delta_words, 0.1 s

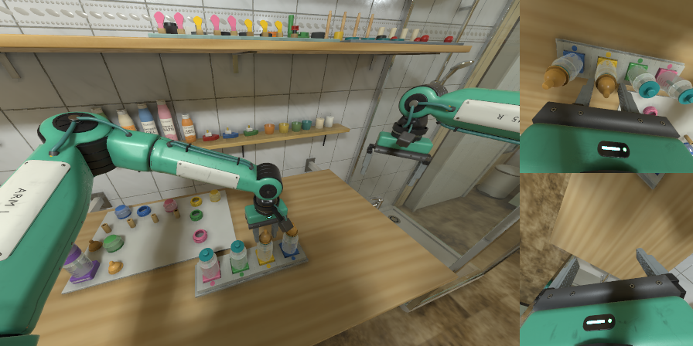R 376 291 426, 0 100 0, -87 0 49, 110. L 16 458 341, 0 100 0, -96 0 -29, 46. Base. Camera 1459, 0 55 83, 100 0 0

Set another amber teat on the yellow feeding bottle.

L up 1 tipaway 0 B500500500
